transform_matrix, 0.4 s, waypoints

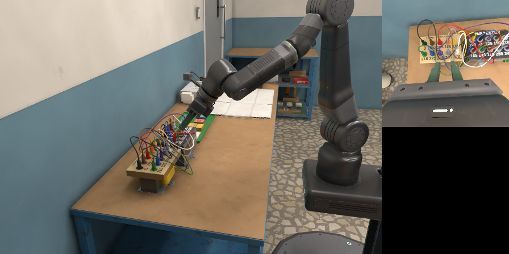R 594 174 224, 60 0 -80, 1 -100 0, 26. Base. Camera 294 1139 628, 25 -89 -38, -96 -26 -3
matrix: 0.802 0.010 0.597 0.594 0.010 -1.000 0.004 0.174 0.597 0.002 -0.802 0.224; gripper: 0.026
base: 0.000 0.000 0.000

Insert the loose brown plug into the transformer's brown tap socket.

matrix: 0.832 0.012 0.554 0.546 0.010 -1.000 0.007 0.100 0.554 0.000 -0.832 0.267
